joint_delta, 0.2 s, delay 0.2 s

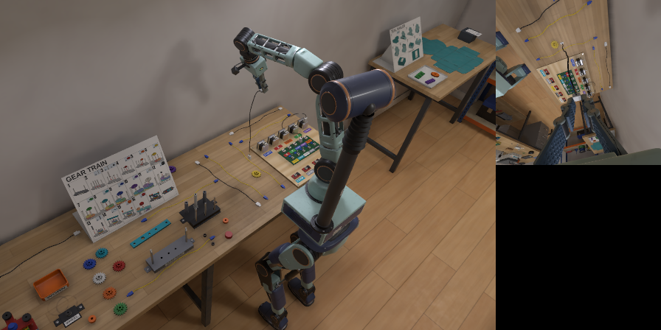R joints -14 14 -5 82 -25 90 -77, 486 -43 458, -2 -45 -89, 100 -5 0, 16. Torso joints 393. Base. Camera -468 1003 1384, 48 -52 -71, -66 -75 9

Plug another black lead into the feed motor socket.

R500500500500500500500484 B500500500
